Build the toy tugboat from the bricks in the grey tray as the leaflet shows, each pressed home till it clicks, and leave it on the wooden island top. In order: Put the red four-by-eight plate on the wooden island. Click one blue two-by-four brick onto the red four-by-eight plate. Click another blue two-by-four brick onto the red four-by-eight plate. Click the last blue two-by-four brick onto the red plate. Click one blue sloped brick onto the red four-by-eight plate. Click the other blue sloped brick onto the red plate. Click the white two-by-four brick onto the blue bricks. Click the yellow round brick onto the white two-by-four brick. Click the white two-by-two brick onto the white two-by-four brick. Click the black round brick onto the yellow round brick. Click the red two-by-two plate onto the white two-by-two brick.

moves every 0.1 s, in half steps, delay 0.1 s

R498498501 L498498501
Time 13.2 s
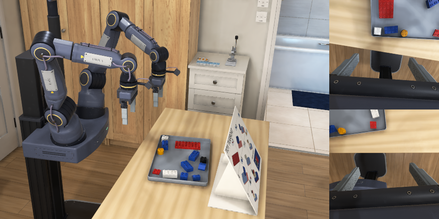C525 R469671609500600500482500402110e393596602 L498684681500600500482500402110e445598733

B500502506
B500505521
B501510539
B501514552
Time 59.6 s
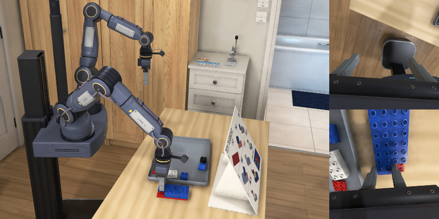C525 R505739583500600500486500401030e450625591 L480683752500600500502500400110e410595769

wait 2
R498506501
R498500501500500500512
R498498501
hold
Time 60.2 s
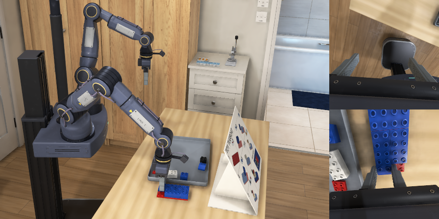C525 R505739583500600500486500401030e450625591 L481683752500600500502500400110e410595769

hold
hold
hold
R498494501
R498478501
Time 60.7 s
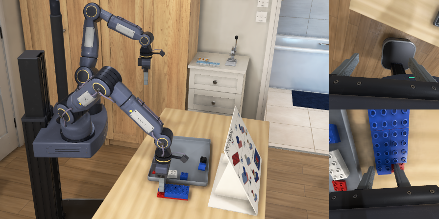C525 R505739583500600500486500401042e450625591 L481683752500600500502500400110e410595769

R502460506
R522454524500504500500e497486511
R546460546500508500479e516496518
R564474563500508500500
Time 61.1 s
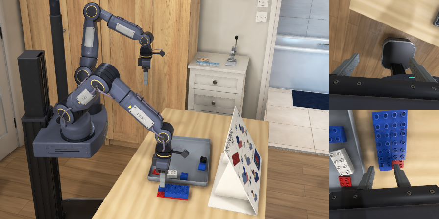C525 R507732585500600500485500401042e448622593 L480683752500600500502500400110e410595769

R574486573500508500500
R577496576500510500500
R574498575500510500500
R574498575499508498500
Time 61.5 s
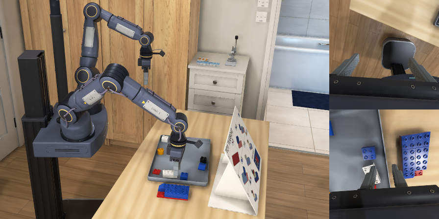C525 R522729599500600500478500402027e458625599 L481683752500600500502500400110e410595769

R576498574499508498500
R576500572500508500500
R573502571502508499500
R564506563501508497500
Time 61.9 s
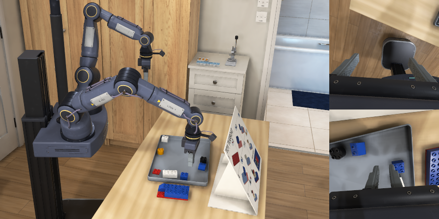C525 R538729615499600500472500404021e470632609 L481683752500600500502500400110e410595769

R550510551499508498500
R534516535
R519518519
R509512508499502498500
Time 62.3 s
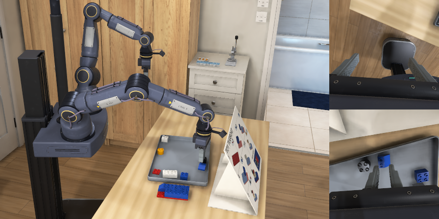C525 R550731626500600500467500405021e478641618 L481683752500600500502500400110e410595769

hold
hold
hold
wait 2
R497498499
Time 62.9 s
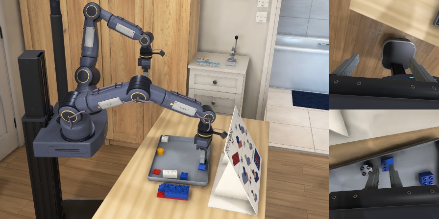C525 R551733627500600500467500406021e479643619 L481683752500600500502500400110e410595769

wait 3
R497508499
R497516499
R496518499
R498512501
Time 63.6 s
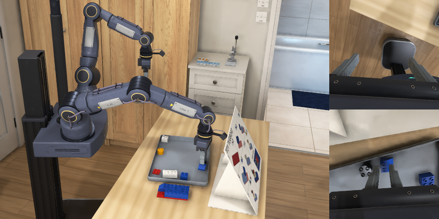C525 R551735627500600500467500406021e479644619 L481683752500600500502500400110e410595769

R498506501
hold
hold
R498498501500498500479
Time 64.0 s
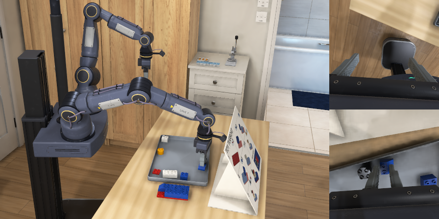C525 R551737627500600500467500406021e480645619 L481683752500600500502500400110e410595769

hold
hold
hold
hold
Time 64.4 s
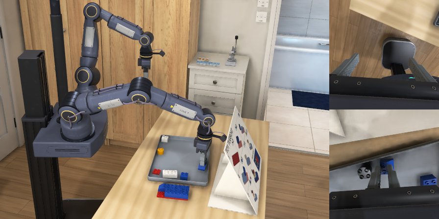C525 R551737627500600500467500405009e480645619 L481683752500600500502500400110e410595769

hold
R498494501
R498478501
R497460499502502499500
R488450489502512499500
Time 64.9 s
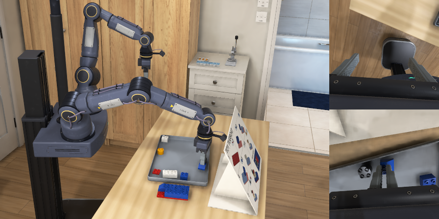C525 R551735627500600499467500405009e479644619 L481683752500600500502500400110e410595769

R478448476500524500500
R466462465501532502500
R458478455501536502500e469468470
R455492449500536500500
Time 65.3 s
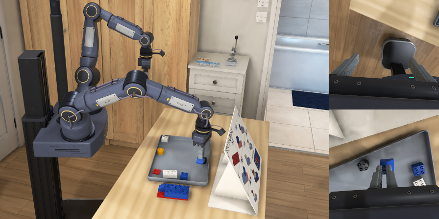C525 R547726622500600500454500411009e475636616 L480683752500600500502500400110e410595769

R454496448500536500500
R455496449500536500500
R455498451500536500500
R453498452500536500500
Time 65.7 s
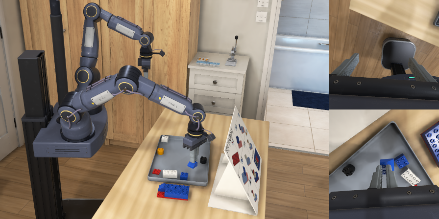C525 R538725612500600500432500427009e468629610 L480683752500600500502500400110e410595769

R452498448501536502500
R455498449500536500500
R455498451500536500500
R455498451498536501500
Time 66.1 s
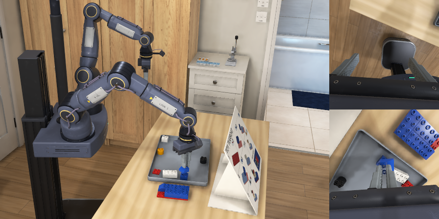C525 R528725601500600500415500448009e461624606 L481683752500600500502500400110e410595769

R452498448500538500500
R455498449500536500500
R455498451500536500500
R455500449500536500500
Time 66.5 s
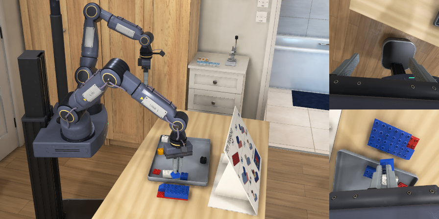C525 R519724590500600500404500472009e456620603 L480683752500600500502500400110e410595769

R453502452500536500500
R453506450500536500500
R458510455500534500500
R468514466500528500500
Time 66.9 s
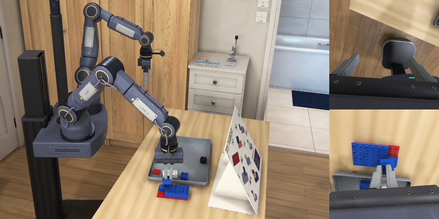C525 R509725580500600500400500499009e451618600 L480683752500600500502500400110e410595769

R481516479500520500500
R489510493500510500500
hold
R498498501
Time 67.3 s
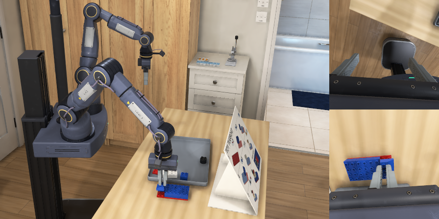C525 R505729575500600500401500514009e450618599 L481683752500600500502500400110e410595769

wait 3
R499498503
hold
R499498503
hold
hold
R499506503
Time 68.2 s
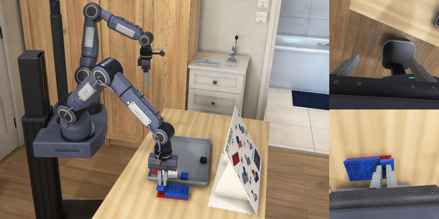C525 R505729575500600500401500514009e450618599 L481683752500600500502500400110e410595769

R499514503
R499520503
R501520502
R503516503
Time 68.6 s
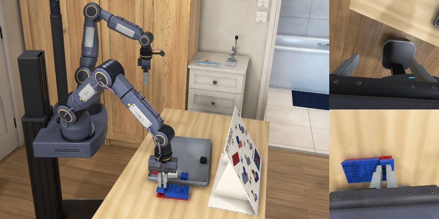C525 R505732575500600500401500514009e451620598 L481683752500600500502500400110e410595769

R503512503
R501508502
R499506503
R498502501
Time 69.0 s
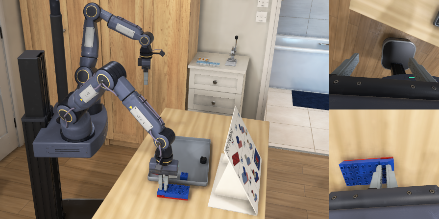C525 R506735575500600500401500514009e453622598 L481683752500600500502500400110e410595769

R498502501e500504494
Re498502494
R498498501500502500510
R498498501500502500508
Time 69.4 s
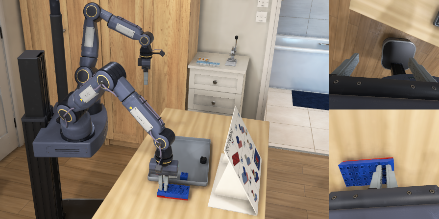C525 R506735575500600500401500514009e453622597 L480683752500600500502500400110e410595769

hold
hold
R498496501
R498492501
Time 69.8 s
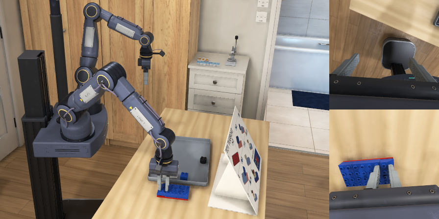C525 R506735575500600500401500515016e453622597 L481683752500600500502500400110e410595769

R498486501500500500484
hold
hold
hold
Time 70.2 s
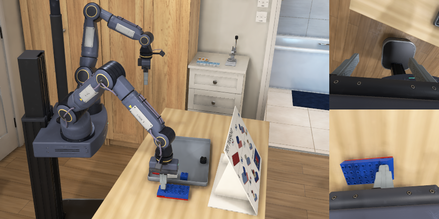C525 R506733575500600500401500515000e452621598 L481683752500600500502500400110e410595769

hold
R498500501
R496504499
R496508499
R496512501
R498516501
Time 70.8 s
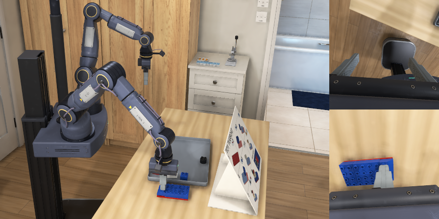C525 R505734575500600500401500515000e453622597 L481683752500600500502500400110e410595769

R496522501
R496520501
hold
hold
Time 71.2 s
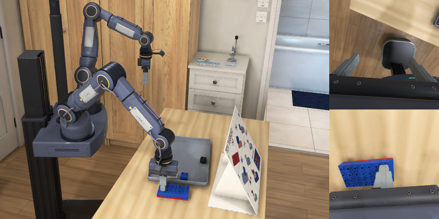C525 R505735575500600500401500515000e453622597 L480683752500600500502500400110e410595769

R498510501
R499498503500498500500
R499482511
R503466524500496500540
R509464554500492500540
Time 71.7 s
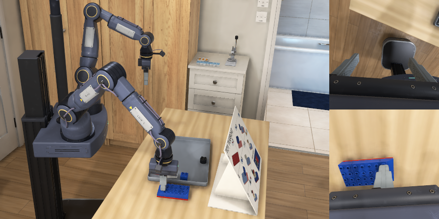C525 R506734576500600500401500514000e453621598 L481684752500600500502500400110e410595769

R516476583500490500540
R520488601500488500540
R520498603500488500540
R518504595500488500540
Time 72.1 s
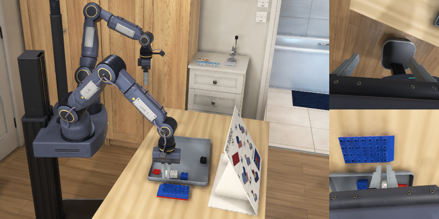C525 R509729591500600500400500508016e453617605 L481683752500600500502500400110e410595769

R514510577500490500539e520504523
R510516551
R506520532500496500500
R500512515
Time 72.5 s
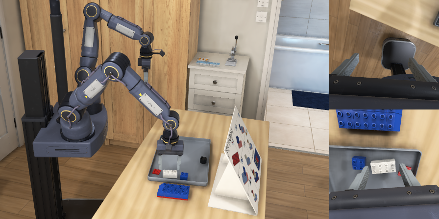C525 R512731607500600500400500501070e457617610 L481683752500600500502500400110e410595769

R499502504
hold
hold
hold
hold
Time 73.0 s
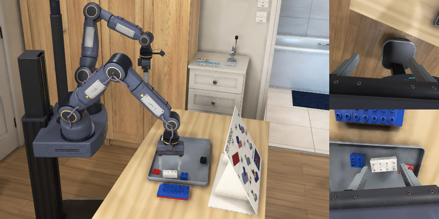C525 R513733609500600500400500500070e458618611 L480683752500600500502500400110e410595769

R498506501
R498514501
R498522501
R497524499
R497520499
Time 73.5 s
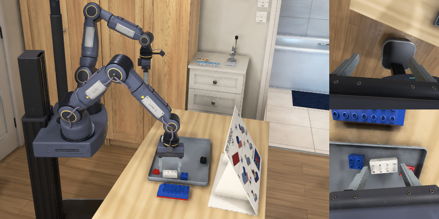C525 R513736609500600500400500500070e460619611 L481683752500600500502500400110e410595769

R498514501
hold
R498500501
R498498501502500499460
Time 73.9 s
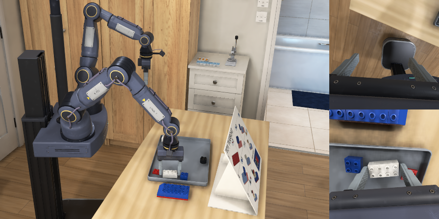C525 R513739609500600500400500500070e462621611 L481683752500600500502500400110e410595769

R498498501502500499460
R498498501499500498460
hold
R498498501500500500490
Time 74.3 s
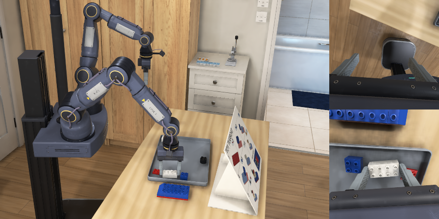C525 R513739609500600500400500500063e461621611 L481683752500600500502500400110e410595769

R500498500500500500490
R500496500500500500490
R498482501
R499464496
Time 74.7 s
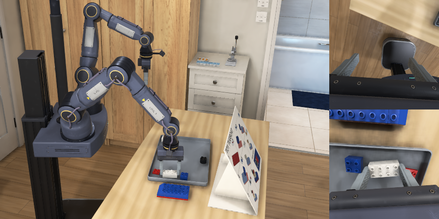C525 R513739609500600500400500500062e461621611 L481683752500600500502500400110e410595769

R501448483500502500500
R506444465500506500500
R512460439500510500500
R518478417500512500500
